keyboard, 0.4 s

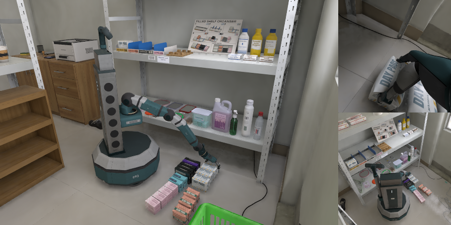R 359 1191 1587, 17 95 27, 84 0 -54, 96, tips 17 -15 121, 21 102 125, 4 101 126. Base. Camera 1253, 0 40 92, 100 1 0

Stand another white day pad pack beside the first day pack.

> r7 s1 x15 thumb -1 3 1 index 0 -2 -1 middle 0 -1 0
